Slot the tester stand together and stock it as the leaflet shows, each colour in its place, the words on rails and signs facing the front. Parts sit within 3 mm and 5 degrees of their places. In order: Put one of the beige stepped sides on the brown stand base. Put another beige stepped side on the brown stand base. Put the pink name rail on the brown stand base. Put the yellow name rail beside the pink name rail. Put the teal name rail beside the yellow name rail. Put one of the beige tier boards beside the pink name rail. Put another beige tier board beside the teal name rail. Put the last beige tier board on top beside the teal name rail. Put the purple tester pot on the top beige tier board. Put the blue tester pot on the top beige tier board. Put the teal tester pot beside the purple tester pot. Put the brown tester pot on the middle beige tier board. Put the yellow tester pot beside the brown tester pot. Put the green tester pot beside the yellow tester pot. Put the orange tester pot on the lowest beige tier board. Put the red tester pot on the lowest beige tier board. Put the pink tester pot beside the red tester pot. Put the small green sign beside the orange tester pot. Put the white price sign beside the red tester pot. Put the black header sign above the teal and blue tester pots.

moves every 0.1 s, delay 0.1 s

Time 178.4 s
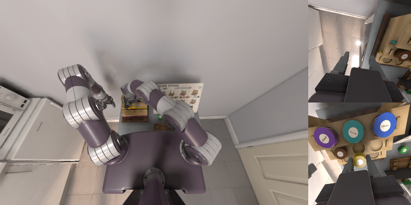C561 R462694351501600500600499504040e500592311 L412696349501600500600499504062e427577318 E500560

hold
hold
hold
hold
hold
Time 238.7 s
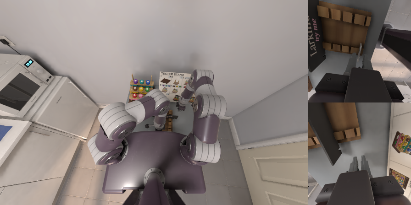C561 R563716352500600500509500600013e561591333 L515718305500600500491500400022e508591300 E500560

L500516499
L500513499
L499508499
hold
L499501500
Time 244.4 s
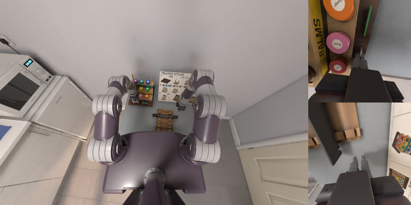C561 R563716351500600500509500600013e561591332 L460718377500600500491500400003e459605334 E500560

L500503499
L500504499
hold
hold
hold
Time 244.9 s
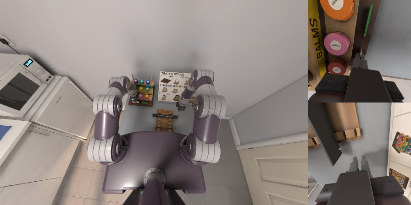C561 R563716351500600500509500600013e561591332 L460719377500600500491500400003e459606334 E500560

hold
hold
L500503499
L500506499
L500506499
Re500501501 L500502499501500500510e500508495
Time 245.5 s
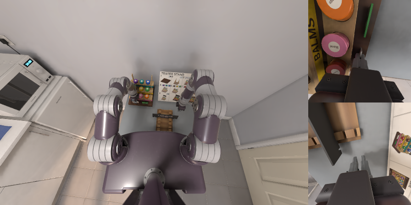C561 R563716351500600500509500600013e561591332 L460721377500600500491500400003e459608334 E500560

L499500498
L499498497
L500493498
L500486498
L502479496
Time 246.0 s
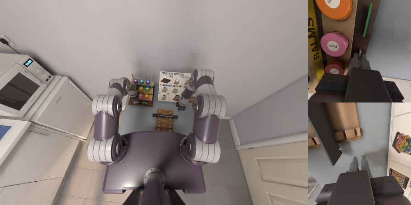C561 R563715351500600500509500600013e561590332 L460717376500600501491501400013e459606332 E500560

L506476491500499500500
L514480479499497500500
L522486467499495500509
L528489458500494500500
L531490454500494500500
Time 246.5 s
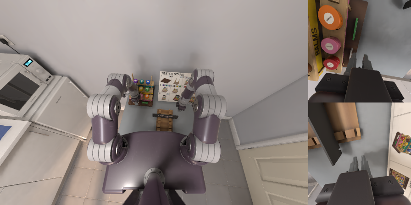C561 R563715351500600500509500600013e561590332 L470709362500600501498501400022e464593327 E500560

L532490453499494500500
L533490452499493500500
L532491452499493499500
L532491452499493499500
L532490452499493500500
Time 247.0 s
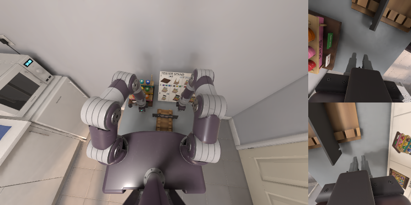C561 R563715352500600500509500600013e561590332 L487704338500600501511501401022e477582317 E500560

L532490453499494500500
L530491454499494499500
L528492458500494499500
L523494465500495500500
L518497473499496500500
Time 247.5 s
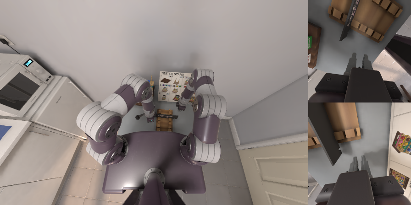C561 R563715352500600500509500600013e561591333 L500701319500600501520501402022e490576305 E500560

L511502483
L505506491
L502505497
hold
hold
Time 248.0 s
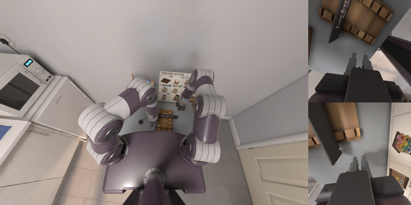C561 R563715352500600500509500600013e561591332 L503702314500600500522500402022e493577303 E500560

hold
B503500496
L499500499 B511501483
B521503465
B531504449
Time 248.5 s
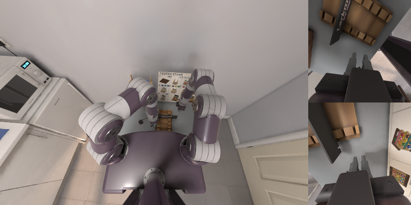C560 R563715353500600501509499600013e559591334 L503702315500600500522500402022e493577303 E500560

B538504439
B541504434
B540504436
B534503446
B525502461
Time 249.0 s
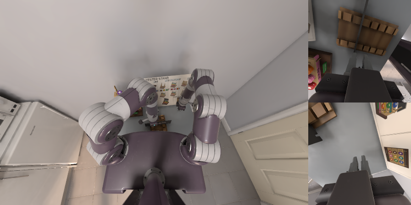C561 R563716351500600500509500600013e561590331 L503703314500600500522500402022e494577301 E500560

B513502478
hold
hold
hold
hold
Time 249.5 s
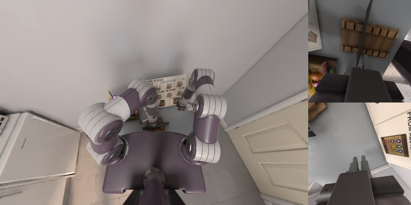C560 R563715352500600501509499600013e561590333 L503702314500600500522500402022e494577304 E500560

hold
hold
hold
hold
hold
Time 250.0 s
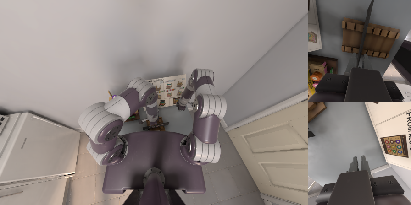C561 R563715352500600500509500600013e561590332 L503702314500600500522500402022e493577303 E500560

hold
hold
hold
hold
L500503498
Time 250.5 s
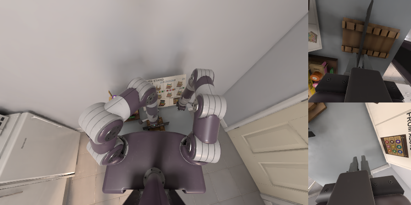C561 R563715352500600500509500600013e561591332 L503702314500600500522500402022e493577303 E500560

L501508498
L501516498
L500521499
L499520499
L499515499
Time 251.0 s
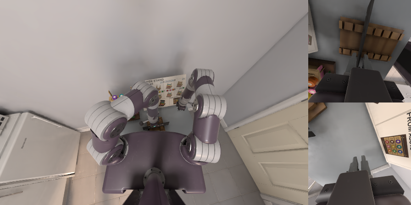C561 R563715352500600500509500600013e561590332 L504711314500600500522500402022e496585305 E500560

L500510499
L500507498
L499503498
hold
hold
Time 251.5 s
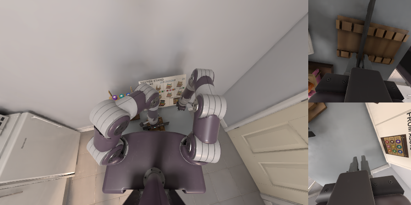C561 R563715352500600500509500600013e561591332 L504714314500600500522500402022e497588306 E500560

L499499500500500500478
hold
hold
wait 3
L499498499
L499494499
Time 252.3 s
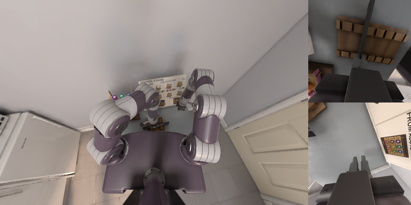C561 R563715352500600500509500600013e561591332 L504714314500600500522500402004e497588306 E500560

L498488500
L493485504
L487483511
L477480519
L469476526500499500500
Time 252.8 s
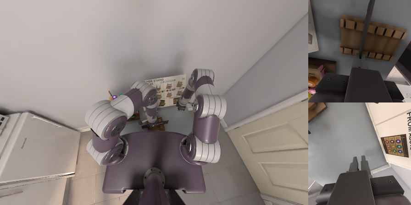C561 R563715352500600500509500600013e560591332 L498706319500600500522500402004e490581308 E500560

L463474530
L461472532
L461472532
L462472532
L461472532
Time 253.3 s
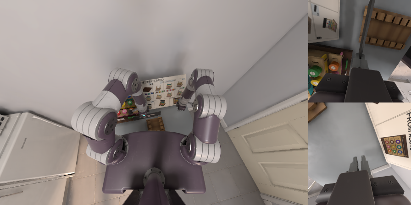C561 R563715352500600500509500600013e561590332 L480692335501600500522499403004e473570312 E500560

L461472533
L461473533500499501500
L461472533
L461472532
L461472532
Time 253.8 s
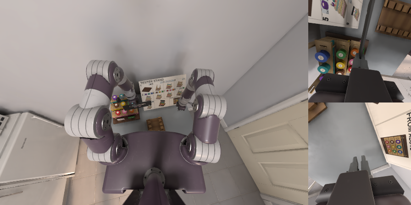C561 R563715352500600500509500600013e561590332 L459678352501600500523499403004e459563313 E500560

L461472532
L461472533501499500500
L461472533501498500500
L462473532
L463475531500498501500
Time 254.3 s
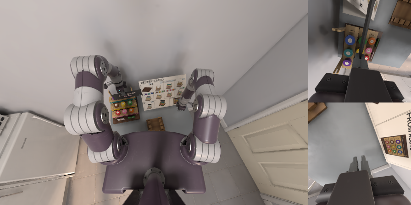C561 R563715352500600501509500600013e561590332 L439664369501600500525500403004e448562316 E500560

L464480530
L469489526
L476497520
L486504512501501500500
L494507505
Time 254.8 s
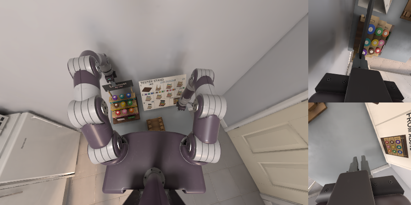C561 R563715351500600500509500600013e561590332 L426659381501600499526499403004e441569322 E500560

L499505500501501500500
hold
hold
hold
L500499499
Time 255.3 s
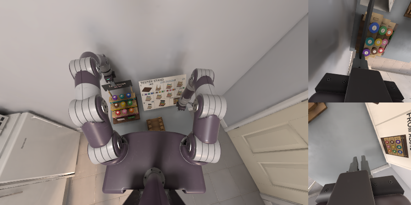C561 R563715351500600500509500600013e561590332 L425661382501600500525500403004e440570322 E500560

hold
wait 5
L502500498500502500500
L504501497500504500500
L504504497
L502507498
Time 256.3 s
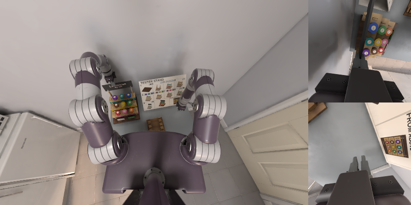C561 R563715351500600500509500600013e561590332 L426662381501600500521500402004e441570323 E500560

L501509499
L500509499
L500508499
L501506499
hold
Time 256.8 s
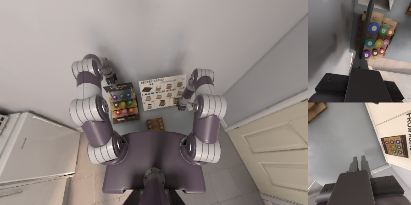C561 R563715351500600500509500600013e561590332 L426667381501600500521500402004e441573324 E500560

hold
hold
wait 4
L501502498500501500500
L501506499
L500506499
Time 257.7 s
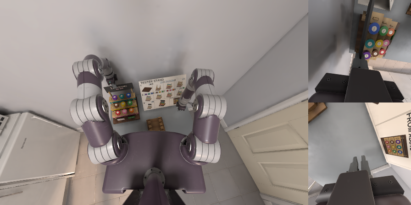C561 R563715351500600500509500600013e561590332 L426668381501600500521500402004e441574324 E500560

L500504499
L500503498
L500503498
L500502499
hold
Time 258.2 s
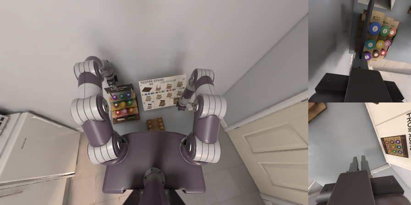C561 R563715351500600500509500600013e561590332 L426671381501600500520500402004e440575325 E500560

hold
hold
L501501498
L501504498
L501505499
L500505499
